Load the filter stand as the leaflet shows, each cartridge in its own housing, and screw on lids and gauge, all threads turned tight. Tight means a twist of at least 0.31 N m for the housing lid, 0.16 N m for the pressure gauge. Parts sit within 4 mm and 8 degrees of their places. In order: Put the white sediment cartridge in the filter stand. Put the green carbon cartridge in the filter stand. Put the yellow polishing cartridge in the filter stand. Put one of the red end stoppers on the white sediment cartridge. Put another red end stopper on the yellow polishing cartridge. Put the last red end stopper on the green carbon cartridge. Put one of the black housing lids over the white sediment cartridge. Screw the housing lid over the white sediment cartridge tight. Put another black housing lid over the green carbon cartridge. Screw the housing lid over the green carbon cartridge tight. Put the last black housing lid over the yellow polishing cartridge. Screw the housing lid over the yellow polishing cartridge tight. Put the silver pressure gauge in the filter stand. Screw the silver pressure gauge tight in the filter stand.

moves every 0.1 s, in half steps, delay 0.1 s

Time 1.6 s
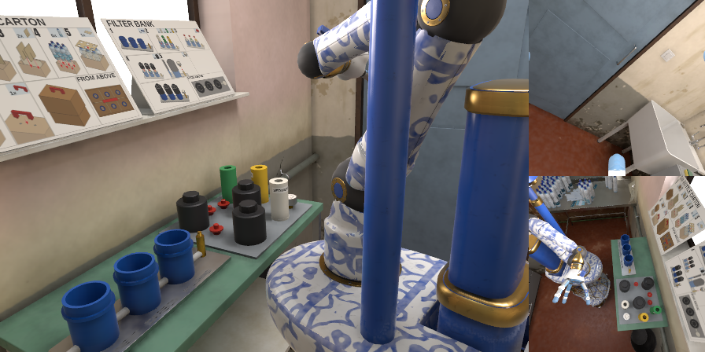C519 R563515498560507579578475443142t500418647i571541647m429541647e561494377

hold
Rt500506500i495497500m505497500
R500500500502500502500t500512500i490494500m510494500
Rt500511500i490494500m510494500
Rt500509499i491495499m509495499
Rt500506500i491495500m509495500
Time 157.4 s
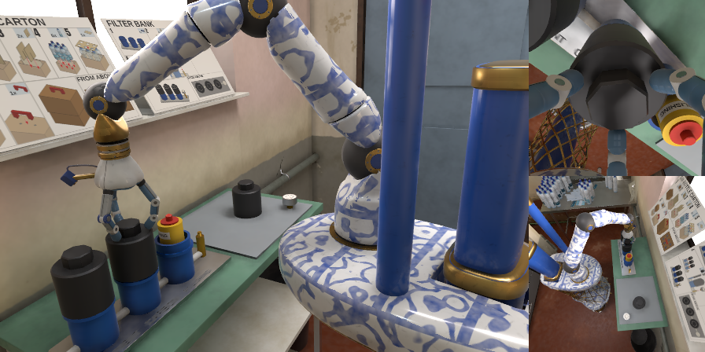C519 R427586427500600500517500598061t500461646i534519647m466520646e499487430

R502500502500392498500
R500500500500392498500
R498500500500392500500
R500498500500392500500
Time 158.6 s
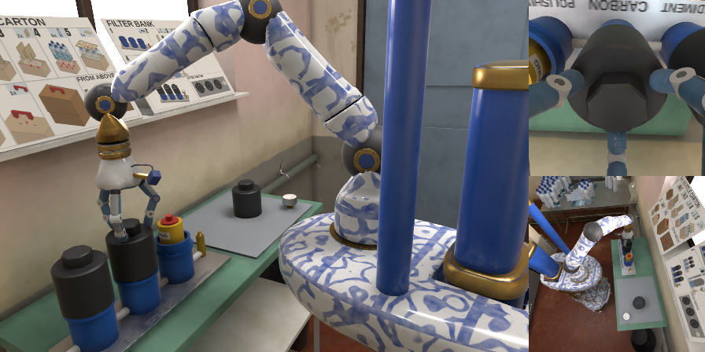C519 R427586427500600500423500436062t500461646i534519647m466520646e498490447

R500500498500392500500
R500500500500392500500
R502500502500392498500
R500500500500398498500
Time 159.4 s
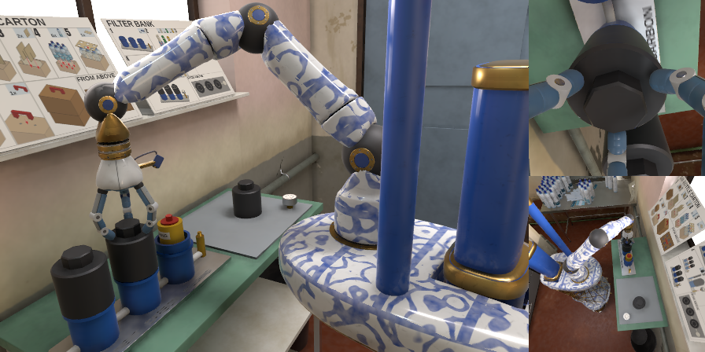C519 R427586427500600500532500405062t500461646i534519647m466520646e497494456

Rt500502500i497499500m502499500
R498498498500502500500t500505500i495498500m504498500
Ri495497500m504497500
R498498498500500500500t500505500i496497500m504497500
Rt500505500i496497500m504498500
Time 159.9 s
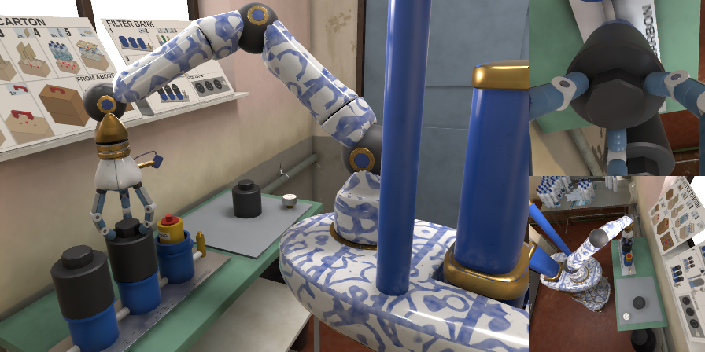C519 R427586427500600500531500405052t500466646i529517647m470517646e497494456

Rt500505500i495497500m504498500
Rt500499500i498499500m504498500
Rt500499500i500500499m504498500
Rt500507498i492496497m506497498
R500500500500506500500t500517495i481489492m517490493
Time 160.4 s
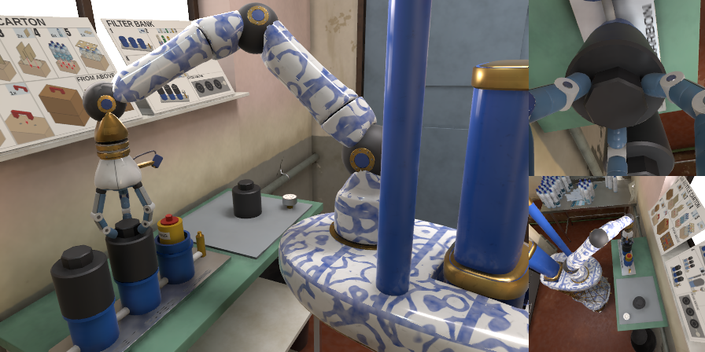C519 R427586427500600500531500405047t500467647i527516647m474515647e497494456

R500500500500534500500t500524490i471484485m526485485
R500498500500562500500t500525489i470483483m528483484e503494488
R500498500500584500500
R502498500500596502500m526483485
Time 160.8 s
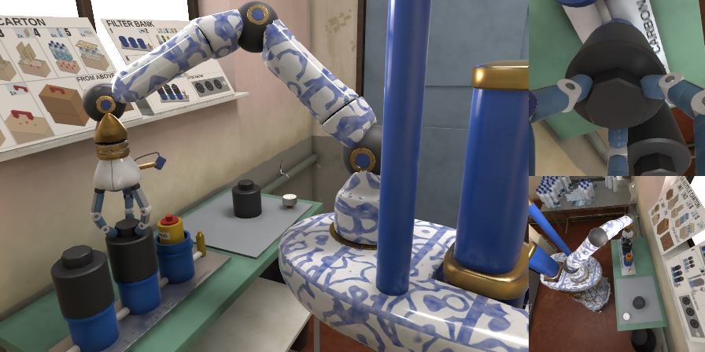C519 R427586427500600500507500400042t500470646i525515646m476515646e497493454

R502498500500600502500t500524490
R502498500500600500500
R502498500498600500500
R502496498500600502500
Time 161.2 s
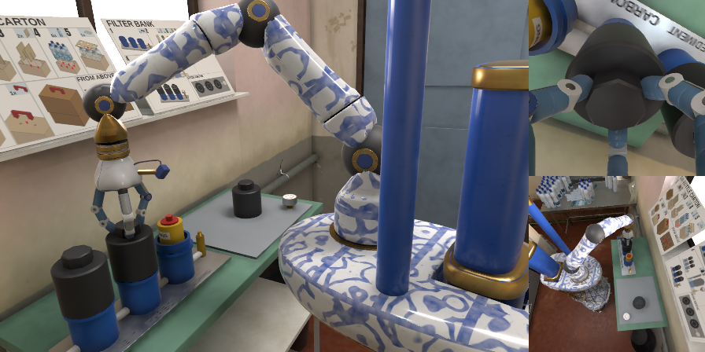C519 R426586427500600500439500421042t500470646i524515646m476515646e498491449

R502496498500600502500
R502496498500602502500
R502496498500602502500
R502496498500600502500
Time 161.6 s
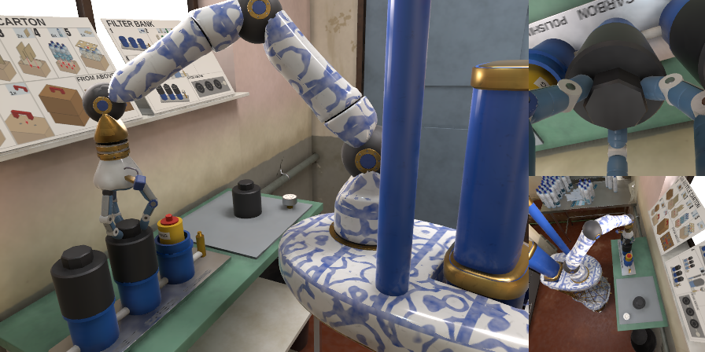C519 R426586427500600500401500484042t500470646i524515646m475515646e498489443

R502496498498600502500i472481484m528483484
R502496498498598502500
R502496496500588502500
R502496496500578500500
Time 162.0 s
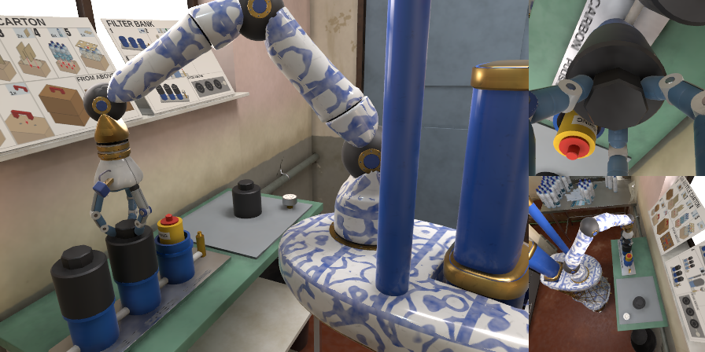C519 R427586427500600500417500555042t500470646i525515646m476516646e499488438

R500496496500574500500
R500496496500572502500t500523490m526480484
R500496496500572502500
R498496496500570502500i469485483m523478485
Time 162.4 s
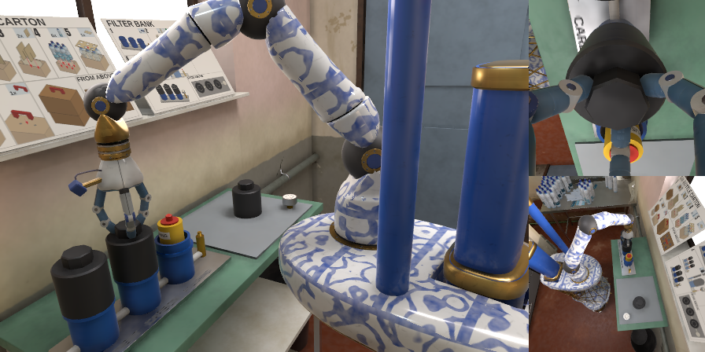C519 R427586427500600500459500591042t500471646i527514647m478518646e499487434

R496496496500554500500
R496496496500538500500i466487483m520476485
R498500500500492500500i463490483m517473486
Ri461493483m515471486
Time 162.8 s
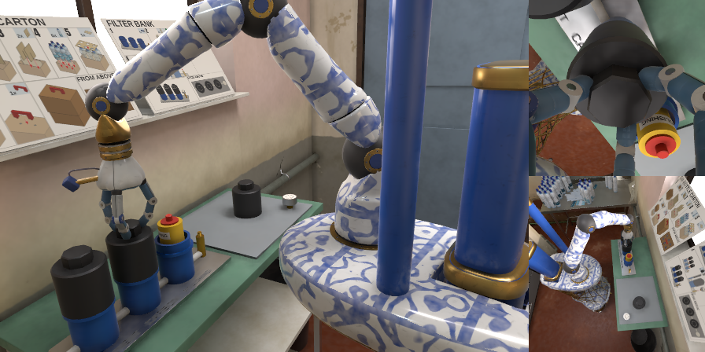C519 R428587427501600500496500600043t500471646i531510647m483521645e499487432

hold
Ri462490481m517472485
hold
Rt500516494i475491490m513481491
R500500498500504500500t500504499i494498499m503495499
Rt500499500i500501500m499500500
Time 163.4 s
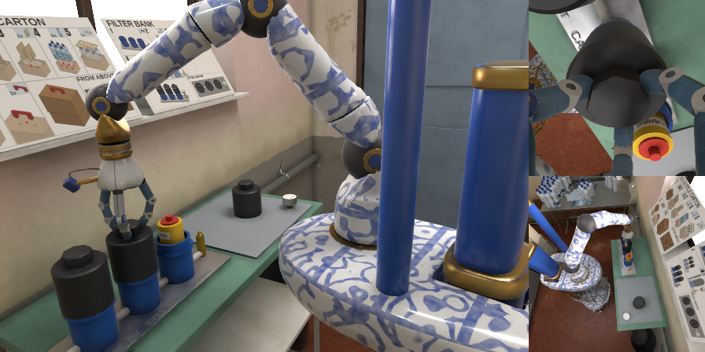C519 R428587427501600500486500599043t500470646i529512647m480519646e499487433

Rt500499500i501501500m499500500
Rt500498500i501501500m498500500
Rt500498500i501501500m498500500
R500500500t500493500i504504500m491501500
Rt500492500i505506500m487503500
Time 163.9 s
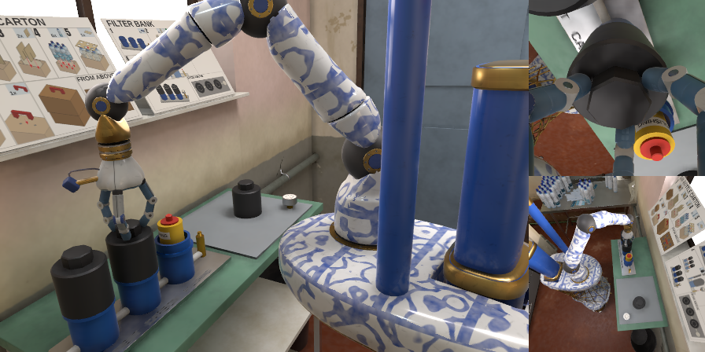C519 R428587427500600500488500599049t500468646i532513647m478522646e500487433

R500494500i503505499m488500500
R500478502500498502500i501503499m494499500
R502464504497498508500i500502500m498498500
R507458511491500517500
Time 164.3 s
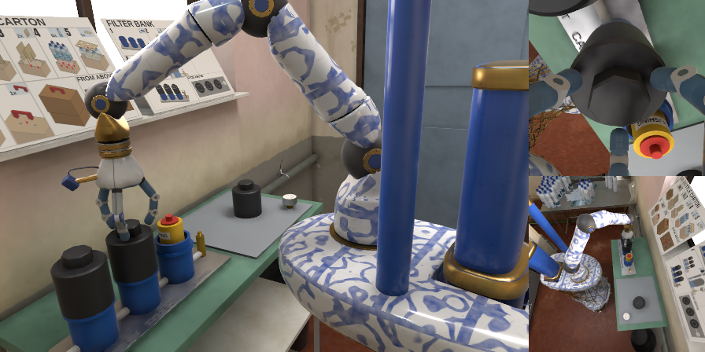C519 R427585427500600500487500599065t500460646i535519646m465522646e500486433

R514460521486500529500
R523466540483500539500m500499500
R531474559483500543500
R538484575486502545500
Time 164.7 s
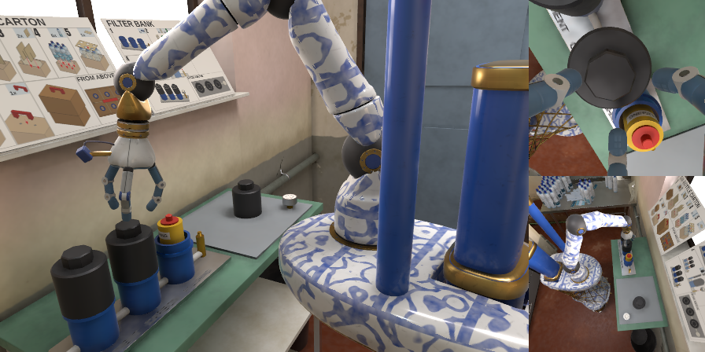C519 R429577432480598491487507599065t500460646i536520647m465521646e514478436

R545494590493504542500
R548502600502504530500
R548508602509504517500
R546514602511506507500
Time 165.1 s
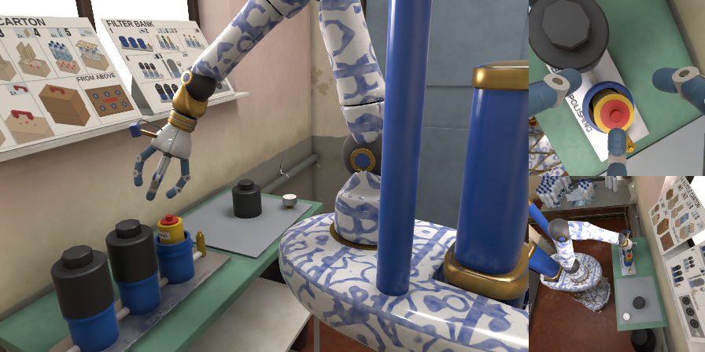C519 R438575450452587486487508599065t500460646i536520647m465520646e531473440

R546516602514506503500
R548516600514506499500
R546518600514506499500
R546518600516506499500
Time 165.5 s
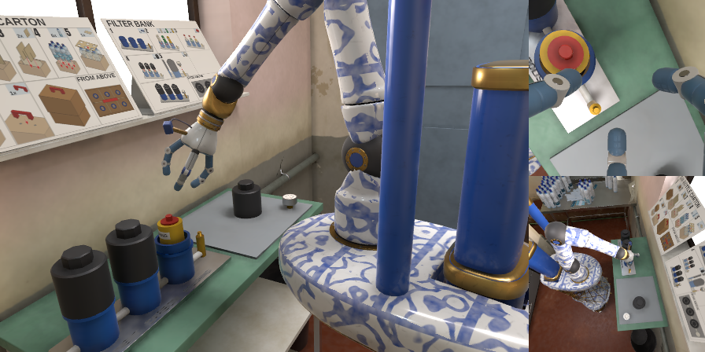C519 R447578472448586496491499600065t500460646i536520647m465520646e534473443

R546518602516508499500
R548518600514508499500
R546518600514506497500
R546518602514506497500
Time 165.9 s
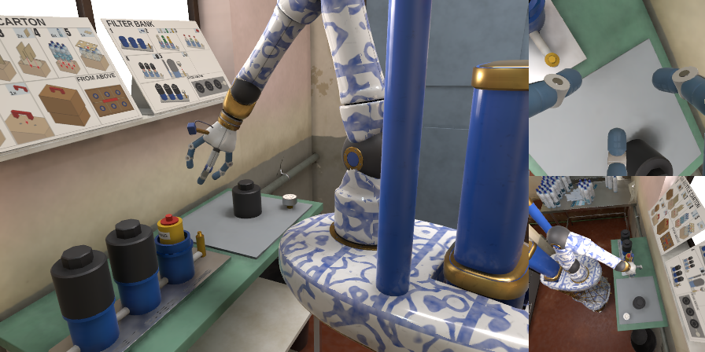C519 R457581494448585507496489599065t500460646i536520647m465520646e535474449

R546518600512508497500
R546518600511508493500
R544518598507506485500
R539518593498504472500
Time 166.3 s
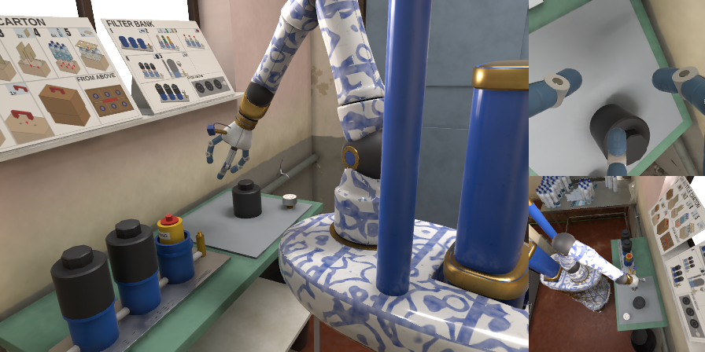C519 R467585517451586517500480598065t500460646i536520647m465520646e534477458

R533518589491504461500
R528518576486504455500
R523518562484502455500
R516520547483502461500
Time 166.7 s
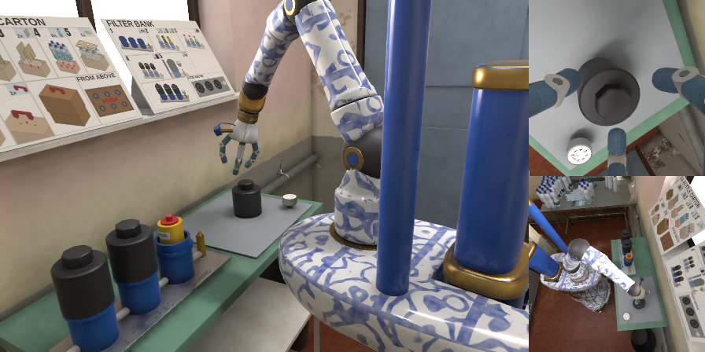C519 R475590535474596512497487599065t500460646i536520647m465520646e522484467

R509522533484502469500
R505526518490500479500
R503524508495500488500
R502514502
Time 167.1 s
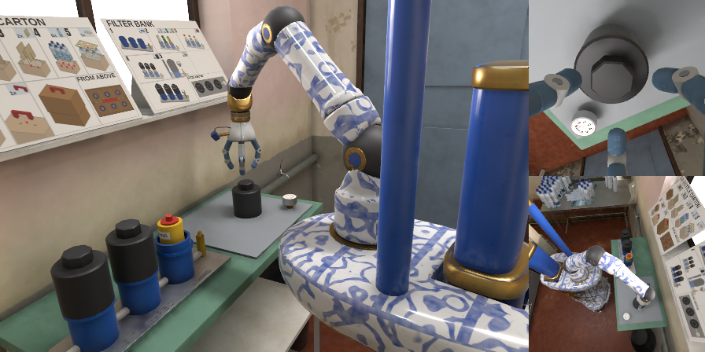C519 R479595543497600501495499600065t500460646i536520647m465520646e511495476

hold
hold
R502508498500508500500
R504518498500518500500
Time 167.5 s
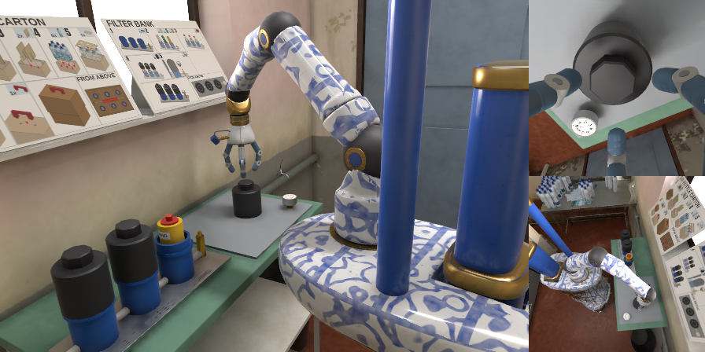C519 R479597543500600500496500600065t500460646i536520647m465520646e510497477

R504522498500522500500
R504522498500524500500
R504522500500526500500
R502522500500526500500
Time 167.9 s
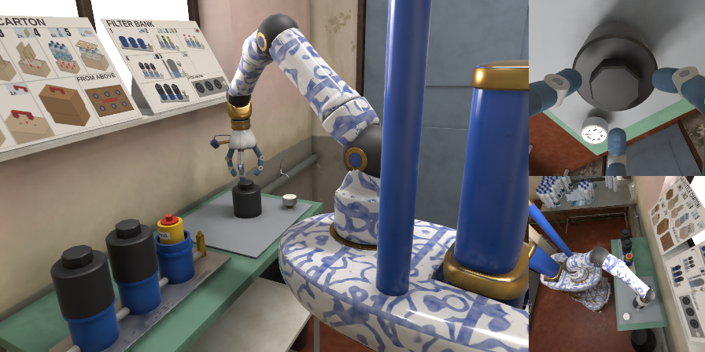C519 R480601543500600500511500599065t500460646i536520647m465520646e509498478

R502522500502520500500
R502520500502516500500
R500518500
R498516498
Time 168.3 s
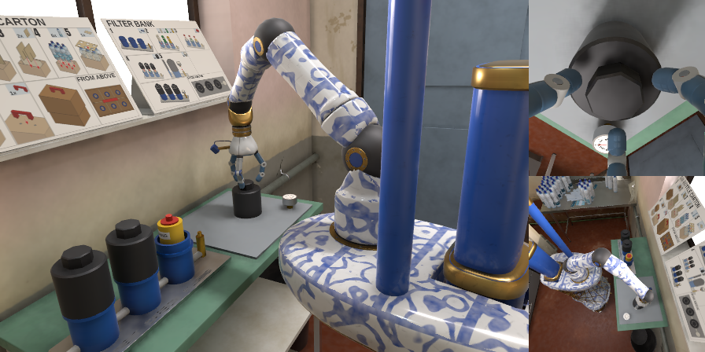C519 R480606543500600501527499596065t500460646i536520647m465520646e507500478

R498510498
hold
R500500500
hold
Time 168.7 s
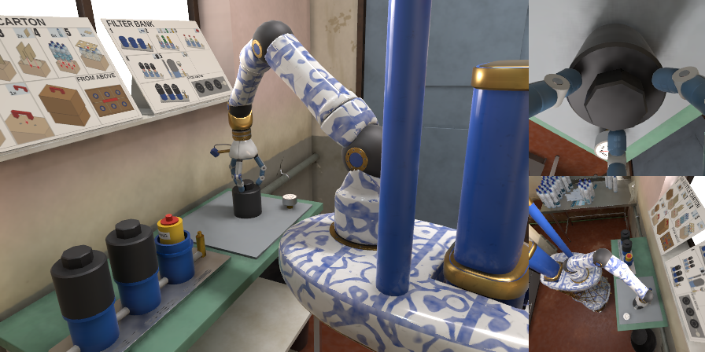C519 R480608543500600501528499596065t500460646i536520647m465520646e506501479

Rt500503500i497499500m502499500
Rt500505500i495497500m504498500
Rm504498500
Rt500505500i495497500m504498500
Rt500505500i495497500m504498500
Rt500505500i495497500m504498500
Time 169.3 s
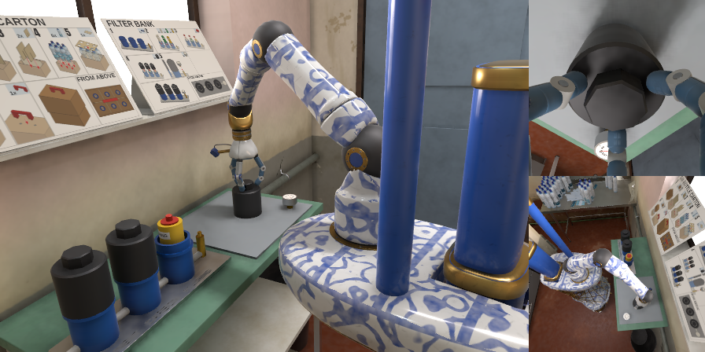C519 R480608543500600501528499596055t500465646i531518647m469518646e506501479

Rt500505500i495497500m503498500
Rt500500501i499500499m503498500
Rt500499500i500500499m503498500
Rt500506498i492495497m505497498
Rt500516494i481488492m516490493
Rt500524490i471483485m525485487
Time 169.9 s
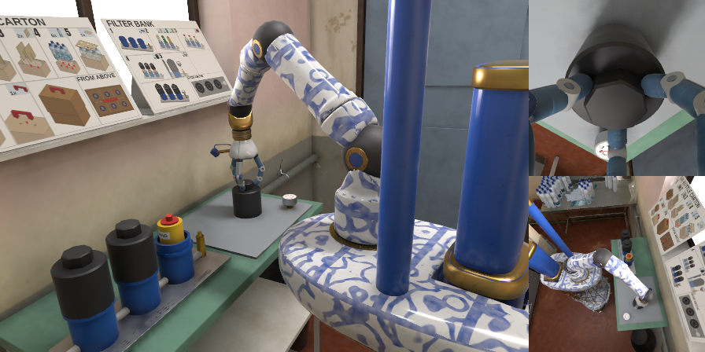C519 R480608543500600501528499596045t500469647i526515646m474516646e506501479

R502496500t500525489i470482483m527484485
R502484500i472482484
R500468500
R496452494500492500500m527484486
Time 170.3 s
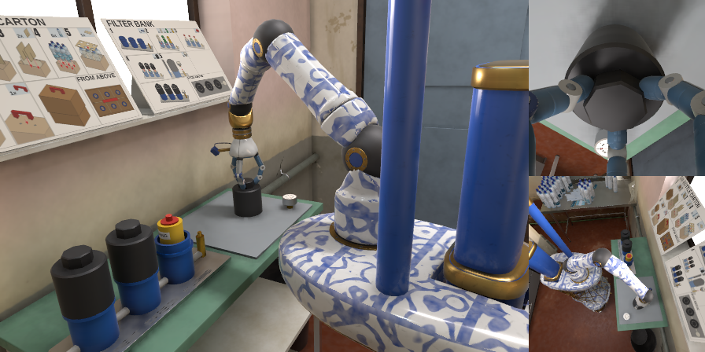C519 R480606543500600501528499596042t500471646i524515646m474515645e506501479

R493440481500482500500
R483432461500468500500
R473430438498454500500
R464434417498438498500
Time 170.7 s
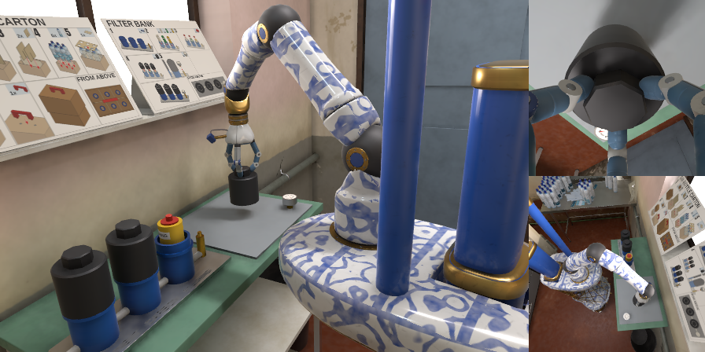C519 R478593537499600501510499600042t500471646i524515646m475515645e509494473

R460438402498426498500
R454444394500416498500
R452450392500410498500
R453454388498404498500i473481484
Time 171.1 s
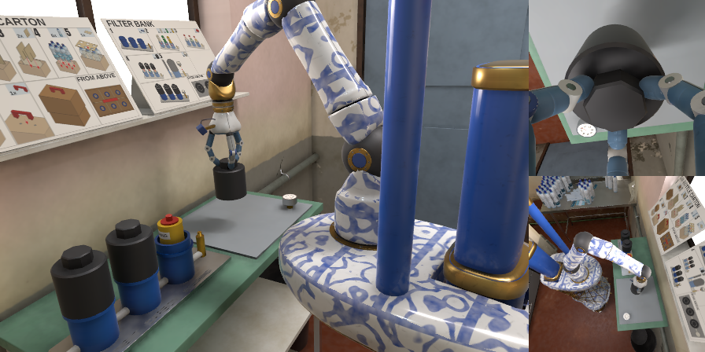C519 R469581516500600501454499589042t500471646i524515646m475515645e515484460

R451456388498402498500
R451456386498400498500
R451458386498402498500
R451460386498406498500
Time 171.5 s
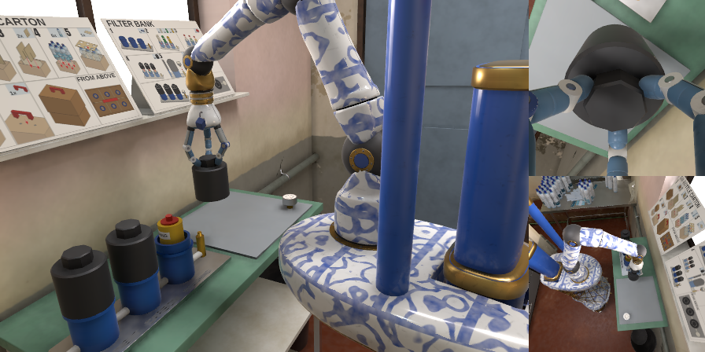C519 R459571491500600501407499536042t500470646i525514646m475515645e521478450

R451462388498410498500
R449466386498416500500m525483486
R451476388498426500500
R458502398498440500500
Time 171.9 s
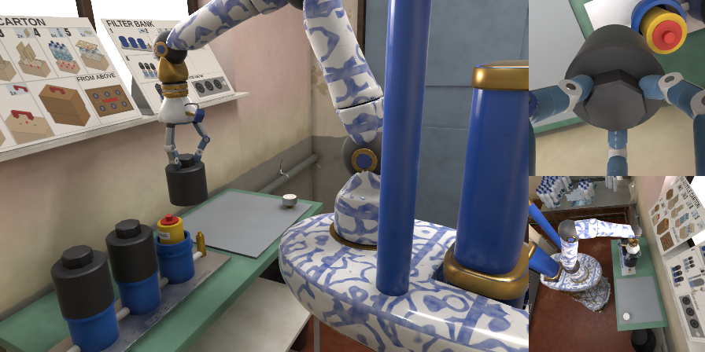C519 R448564467500600501404500471042t500470646i525514646m475515645e522476444

R464530417500454500500
R478552452500474500500
R493564483
R500558500
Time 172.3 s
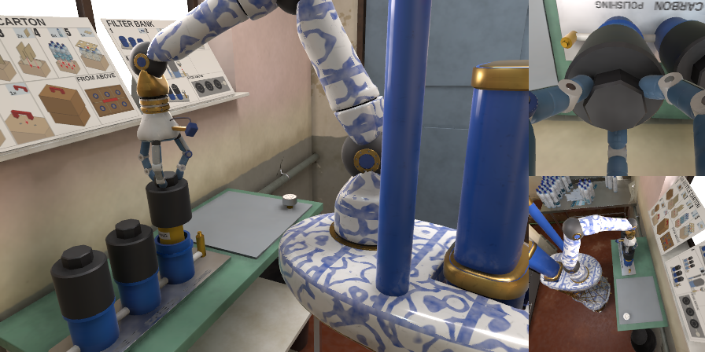C519 R442572452500600501416501446042t500470646i525514646m475515645e517478442

R502544502
R500522502
R502506502i473480484m525483486
hold
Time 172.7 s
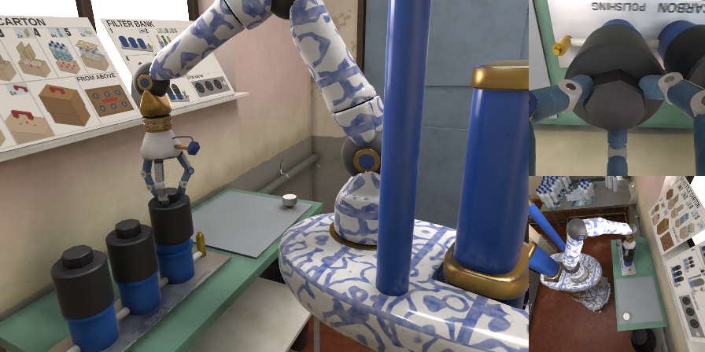C519 R442580453500600501416500446042t500470646i525514646m475515645e514479443

hold
hold
R494504500500502500500
R490508499500504500500
R492512499500506500500
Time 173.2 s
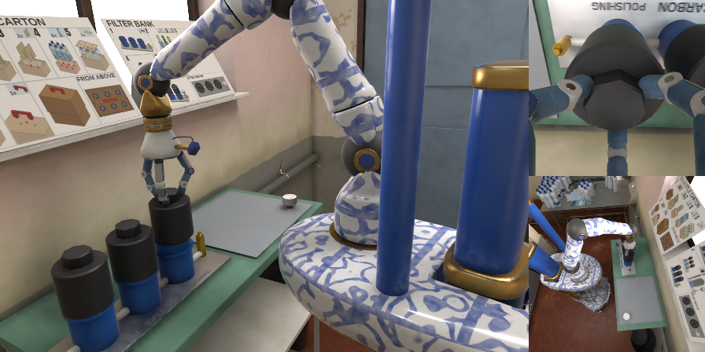C519 R442580453500600501415500447042t500470646i525514646m475515645e513480443

R498512500500512500500
R502512500500522500500
R500510500500532502500
R500502500500536502500
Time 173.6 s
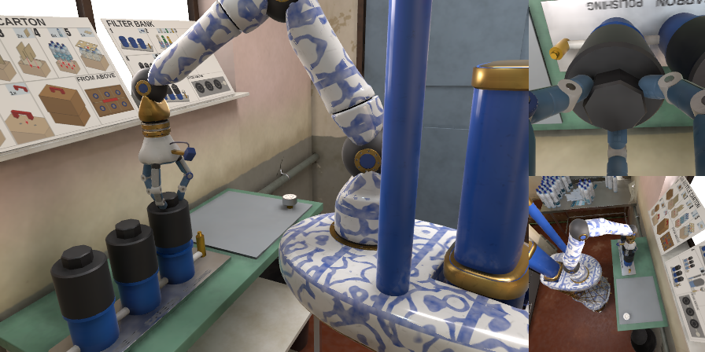C519 R441583453500600500411500455042t500470646i525514646m475515645e511481443

R502500500500536500500
R500504500500538500500
R500508500500540500500i474480485m525482486
R502506498500550502500
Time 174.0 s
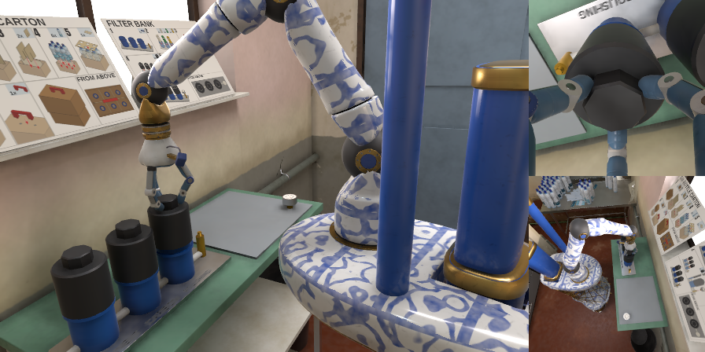C519 R441584453500600500402500481042t500470646i525514646m475515645e511481442

R502504498500562500500
R502504498498578500500
R502504498498594500500
R502504496500600502500
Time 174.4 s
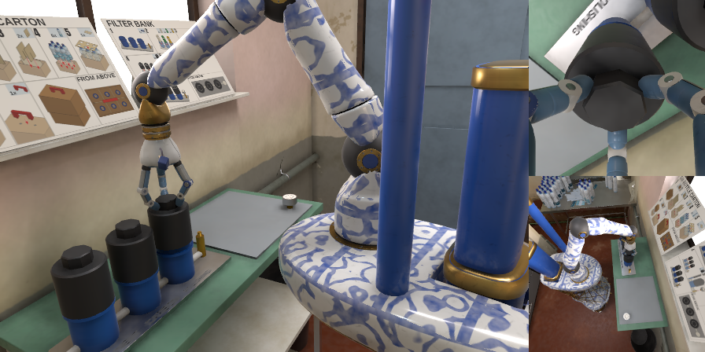C519 R441584453500600500404500527042t500470646i525514646m475515645e510481440

R502504496500600500500
R502502496500602500500
R502502496500602500500
R502504496500600502500t500525489m524480486
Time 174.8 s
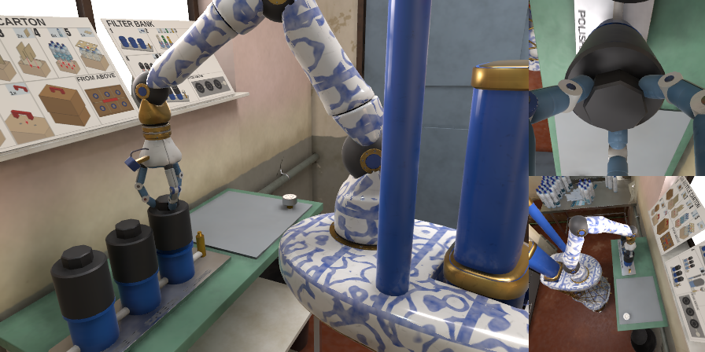C519 R441584453500600500448500585042t500471646i525514646m475516645e510481437

R502504496498600502500
R502504496498602500500
R502504494500602500500
R500502494500602500500
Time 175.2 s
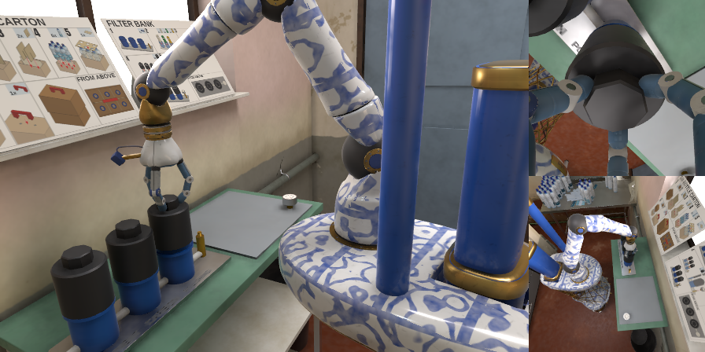C519 R441584454500600500520500598042t500471646i525514646m475516645e509481434

R500502494498600502500
R500504496498600502500
R500504496500600502500
R500502496500602500500
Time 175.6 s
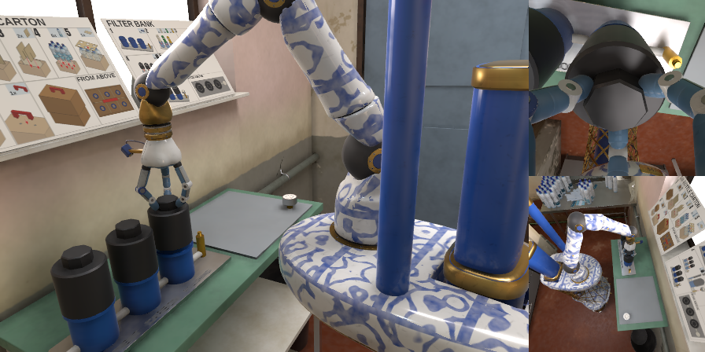C519 R441584453500600500581500558042t500470646i526514646m476516645e508481430

R500502496498594502500t500525489i472481485m522480487
R500502496498560502500
hold
hold
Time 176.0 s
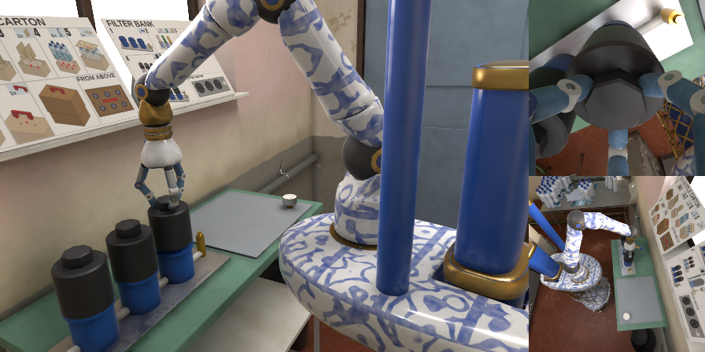C519 R441584453500600500600500499042t500470646i526513646m476515645e507482427

R498502496500500500500
Ri472482485m521480487
hold
Rt500520492i478486490m516484491
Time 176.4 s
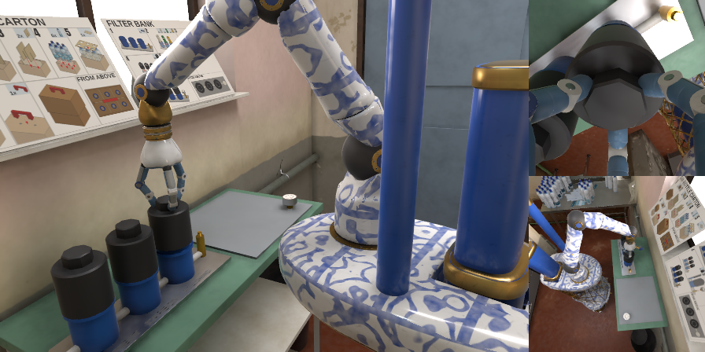C519 R441584453500600501600500497042t500470646i526513646m476515645e507482426

Rt500507498i492495498m506494498
R498502498500502500500t500499500i501500500m500501500
R498500498500500500500t500499500i501500500m499501500
Rt500499500i501501500m498500500
R500498500t500498500i501500500m498500500
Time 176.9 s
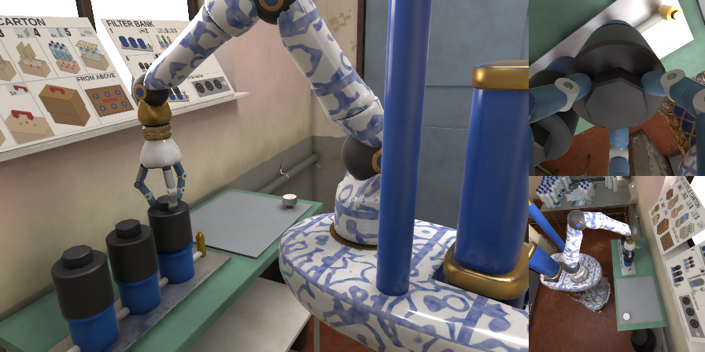C519 R441584453500600501600500497047t500468647i529515647m475517645e507482426

Rt500494500i505503500m494502501
Rt500494500i506505500m493503501
R500500500500494500500
R500500500500472500500i502502500
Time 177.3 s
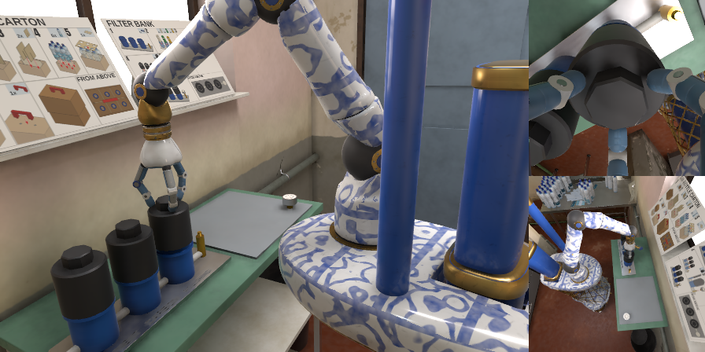C519 R441584453500600501600500498059t500462647i533518647m469519646e507482426

R500498500500444500500
R500498500500414500500i499500500m499500500
R500500502500394498500
R500500502500386498500
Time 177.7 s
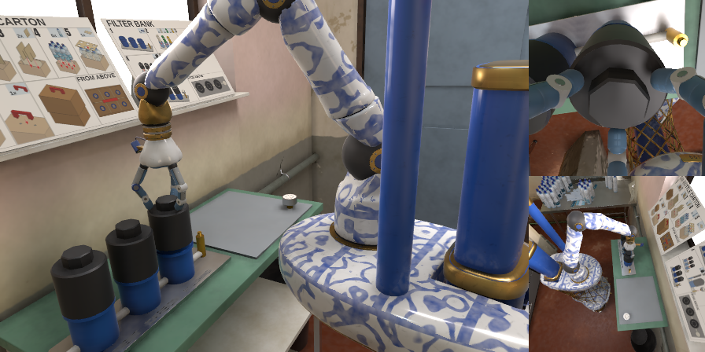C519 R441584453500600500589500545062t500461647i534520647m467519646e508481429

R500500500500384498500
R500500500500384498500
R498500500500384500500
R498500500500384500500
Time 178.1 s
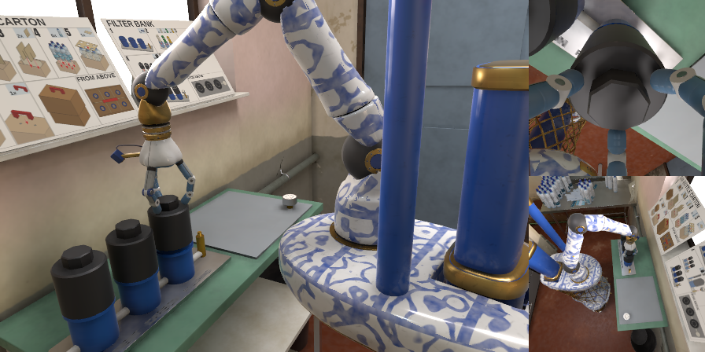C519 R441584453500600500523500597061t500461647i534520647m467519646e509481433

R500500500502384498500
R500500500502384498500
R500500500500384498500
R500500502500384498500
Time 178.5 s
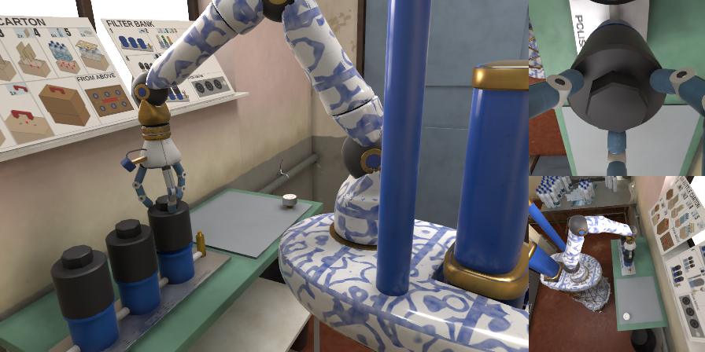C519 R441584453500600501440499580061t500461647i534520647m467519646e510481437

R500500502500384498500
R500500500500384498500
R500500500500384498500
R498500500500384498500
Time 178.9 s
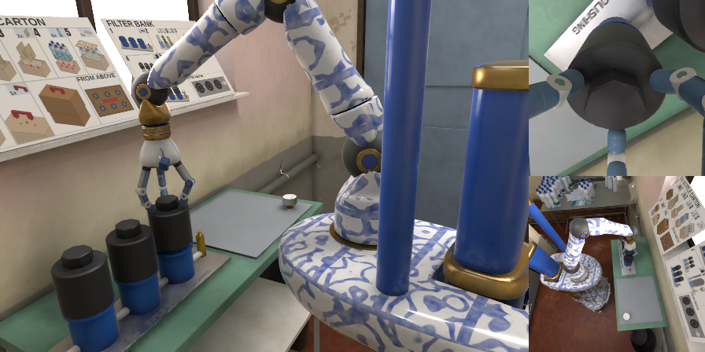C519 R441584453500600500400500506061t500461647i534520647m467519646e510481441

R498500500500384498500
R500500500500382500500
R500500500500384500500
R500500500502384498500
